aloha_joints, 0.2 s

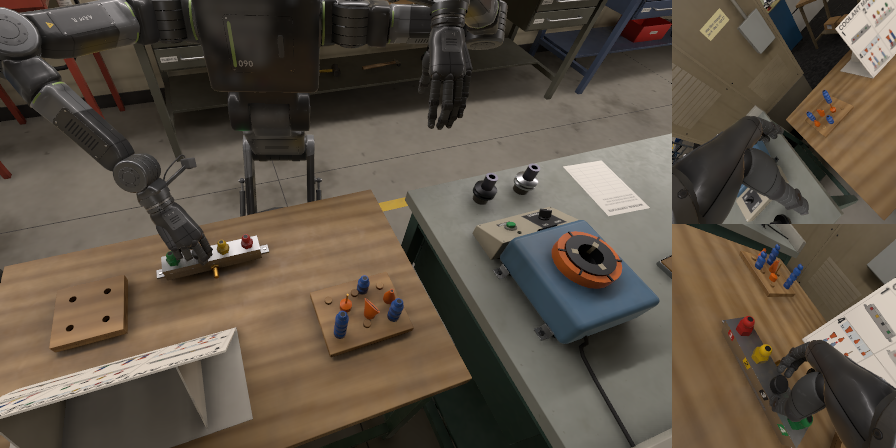R joints 104 43 -138 107 -126 17 -133, 455 -157 900, 0 0 -100, 72 70 0, 34, tips 15 22 125, 24 71 125, 7 72 125, -10 41 66, -21 39 59. L joints 101 86 -60 127 91 -94 41, 335 351 1223, 0 0 -100, -100 0 0, 96, tips 15 12 123, 21 -106 124, 4 -106 125, -13 -107 122, -28 -104 102. Torso joints 360. Base. Camera 967 97 1640, -62 9 -78, 7 100 6
[1.759, 1.499, -1.053, 2.225, 1.581, -1.636, 0.717, 1.00, 0.015, 0.012, 0.123, 0.021, -0.106, 0.124, 0.004, -0.106, 0.125, -0.013, -0.107, 0.122, -0.028, -0.104, 0.102, 1.819, 0.745, -2.407, 1.873, -2.204, 0.305, -2.317, 0.36, 0.015, 0.022, 0.125, 0.024, 0.071, 0.125, 0.007, 0.072, 0.125, -0.010, 0.041, 0.066, -0.021, 0.039, 0.059, 0.360, 0.000, 0.000, 0.000]

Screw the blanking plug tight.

[1.758, 1.500, -1.053, 2.226, 1.581, -1.635, 0.718, 1.00, 0.015, 0.012, 0.123, 0.021, -0.106, 0.124, 0.004, -0.106, 0.125, -0.013, -0.107, 0.122, -0.028, -0.104, 0.102, 1.799, 0.765, -2.374, 1.877, -2.188, 0.330, -2.348, 0.25, 0.015, 0.027, 0.124, 0.024, 0.066, 0.125, 0.007, 0.065, 0.125, -0.010, 0.041, 0.066, -0.021, 0.039, 0.059, 0.361, 0.000, 0.000, 0.000]
